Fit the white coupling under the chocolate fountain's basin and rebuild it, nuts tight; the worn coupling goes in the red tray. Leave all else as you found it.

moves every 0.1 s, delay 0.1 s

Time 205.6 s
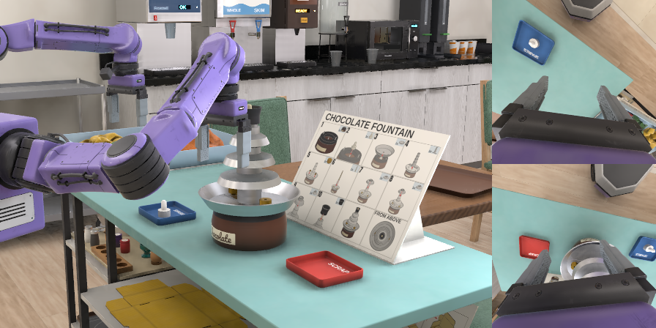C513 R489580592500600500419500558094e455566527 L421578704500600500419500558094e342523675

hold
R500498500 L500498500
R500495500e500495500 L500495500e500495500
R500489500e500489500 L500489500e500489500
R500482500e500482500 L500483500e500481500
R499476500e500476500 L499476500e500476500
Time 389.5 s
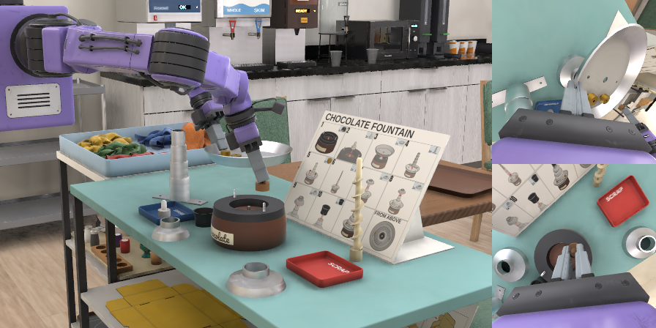C513 R514597614534594503508500400013e471522534 L485598711537584461558446439003e386522740

R541526444500498499500
R541526443
R541526443500498499500
R541526444
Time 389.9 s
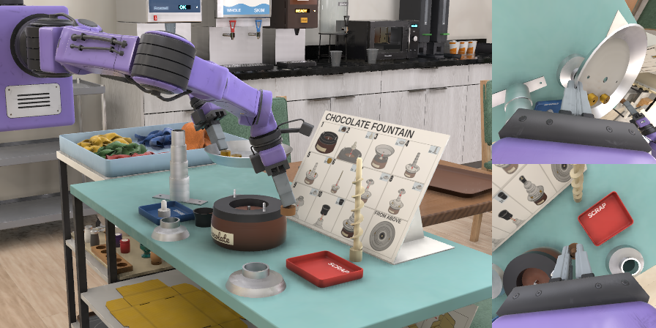C513 R528606596533594503510500400013e466523528 L485598711537584461558446439003e386522740

R537524450
R531523458500499499500
R520521471
R511519484e501508503
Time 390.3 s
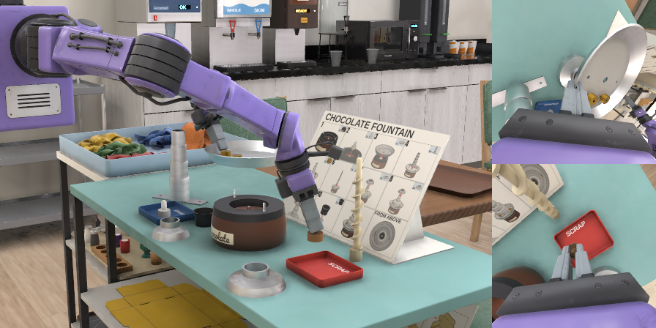C513 R539614580533594504511500401013e466524528 L485598711537584461558446439003e386522740

R504512494e501506502
R501506498500500500500
hold
hold
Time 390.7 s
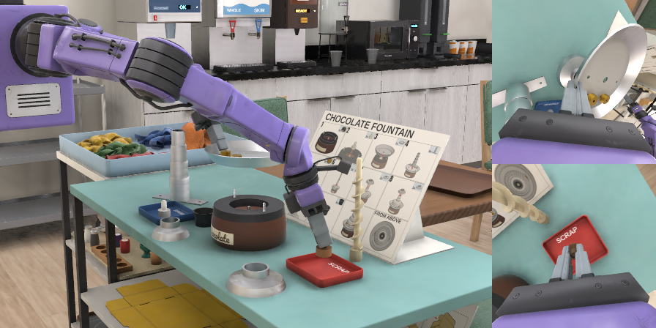C513 R541618577534594504511500401013e466526528 L485598711537584461558446439003e386522740

hold
R499505500
R499512500
R499520500
R499525500
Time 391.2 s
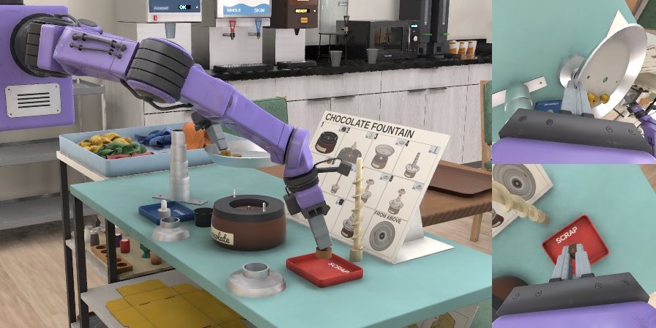C513 R541620577534594504511500401013e467527529 L485598711537584461558446439003e386522740

R499522500
R499516500500500500524
R499509500
hold
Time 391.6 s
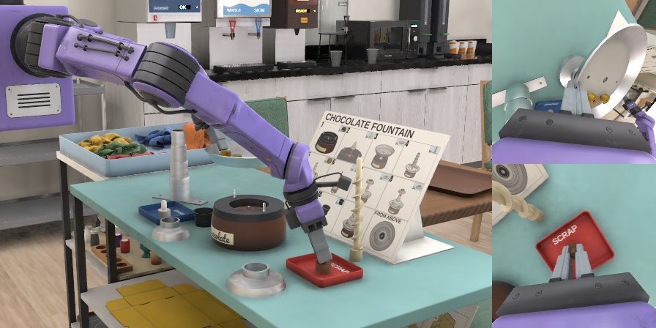C513 R541627577533594504511500401028e469528532 L485598711537584461558446439003e386522740

hold
hold
hold
R497493499
R495485499
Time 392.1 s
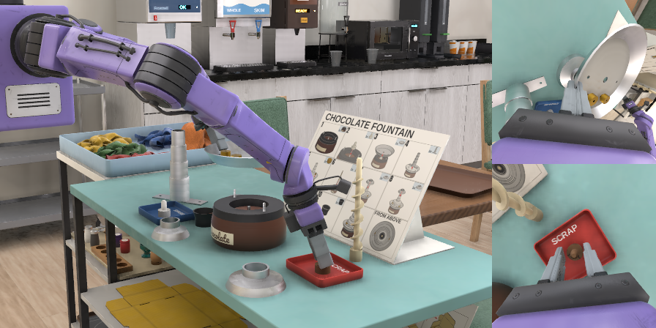C513 R541628577533594504511500401037e469528532 L485598711537584461558446439003e386522740

R489472499
R483462502
R475459511
R468463523500501500500
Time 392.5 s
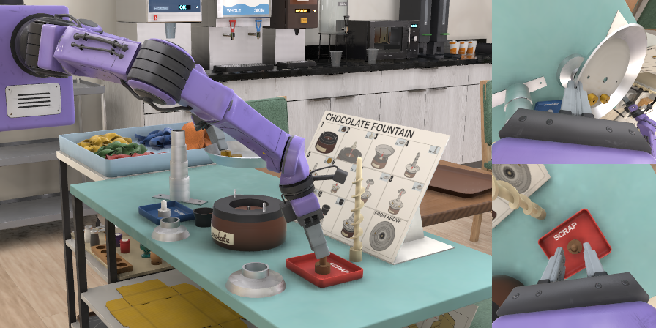C513 R538619578534594504511500401037e464525526 L485598711537584461558446439003e386522740

R461471536
R456477545500502500500
R454480550
R452482551500502500500
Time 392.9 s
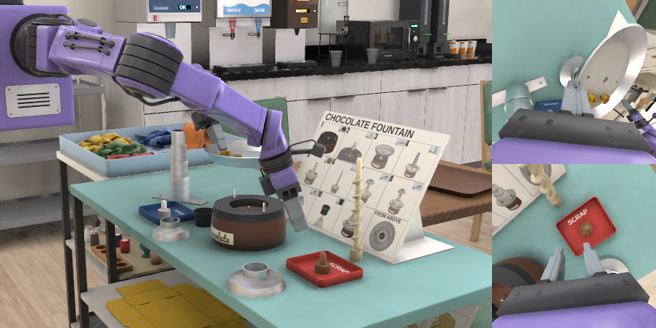C513 R525610589534594503510500400037e463523525 L485598711537584461558446439003e386522740

R452483552500502500500e513502515
R451484552500502500500e517502520
R452486553500502500500e521504528
R451489553500502500500e524502534
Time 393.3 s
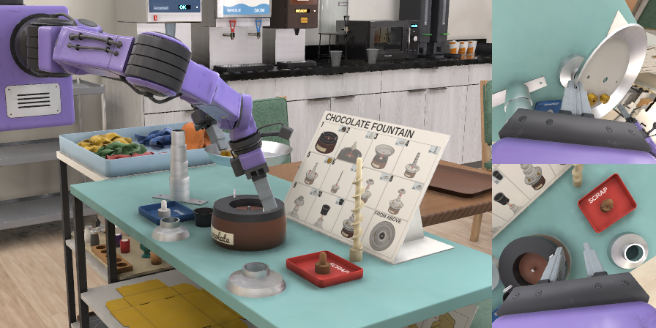C513 R510604606534594503508500400037e468524530 L485598711537584461558446439003e386522740

R451493553500502500500e526502540
R451496553500502500500e526505546
R451499553500502500500
R451502553500502501500
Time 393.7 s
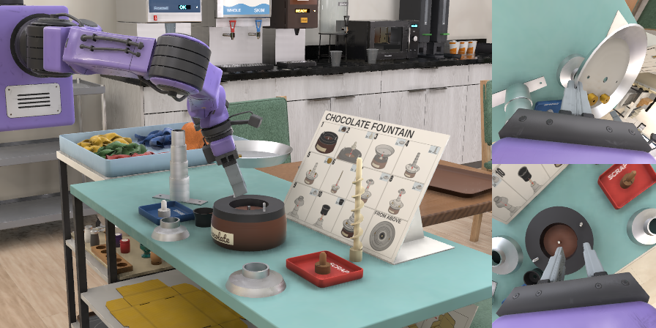C513 R495602623535594502505500400037e477525545 L485598711537584461558446439003e386522740

R451506553500502501500
R451509553500502500500e516508568
R451512552500502500500e510512569
R451515552e504514570
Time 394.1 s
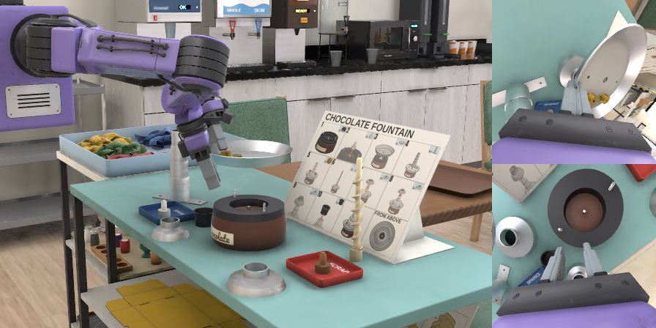C513 R479604640534594500503499400037e483527566 L485598711537584461558446439003e386522740

R452517552501502500500e497516572
R452519551e491516571
R452519551501502500500e485518569
R453519550e480518565
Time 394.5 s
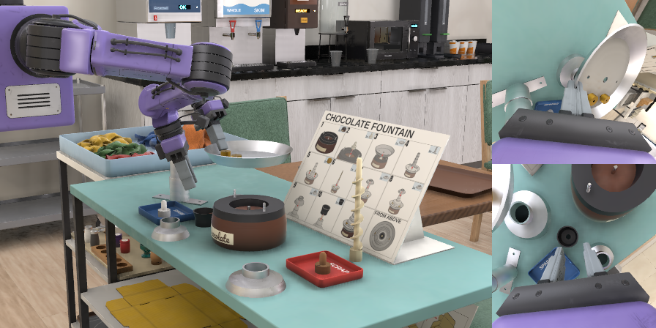C513 R464610657534594500501499400037e481532590 L485598711537584461558446439003e386522740

R458518544e478517556
R466517536501501500500e478516545
R477516523e484513528
R488515512e489512515
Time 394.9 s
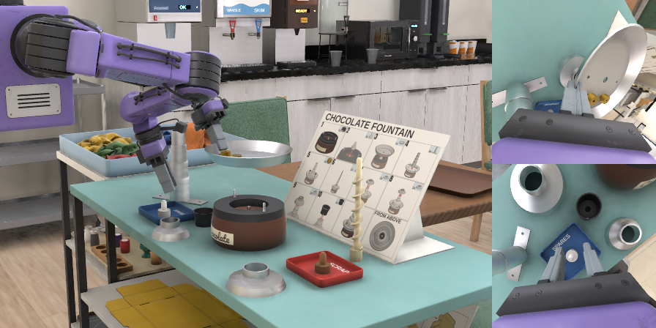C513 R451616672534594499499499400037e474537606 L485598711537584461558446439003e386522740

R495512505
hold
R500503500
hold
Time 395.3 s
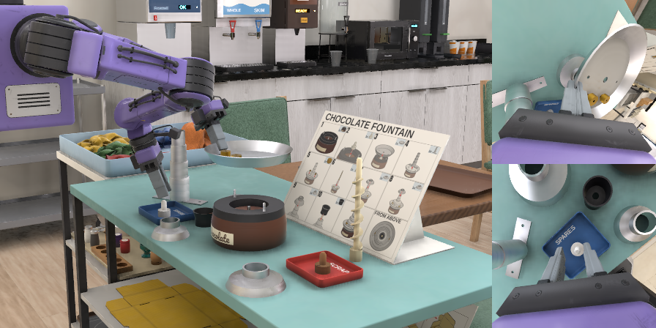C513 R449620674534594500499500400037e473539608 L485598711537584461558446439003e386522740

hold
hold
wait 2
R499502498
R498504497
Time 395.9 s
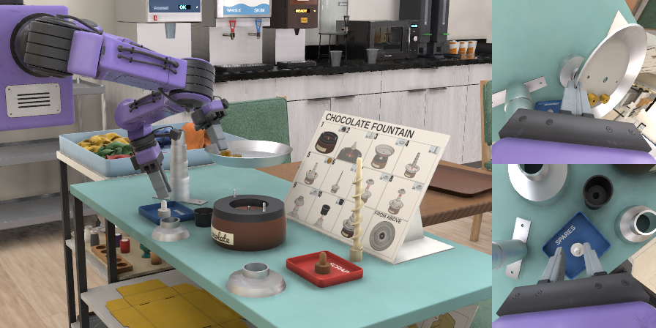C513 R449620674534594500499500400037e473540607 L485598711537584461558446439003e386522740

R498505495
R498505496
R499506497
R499507498
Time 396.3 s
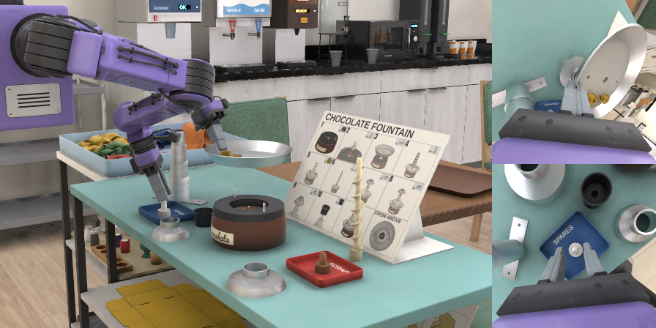C513 R449622673534594500499500400037e473540607 L485598711537584461558446439003e386522740

R499507499
R499507500
R499507500
R499507500
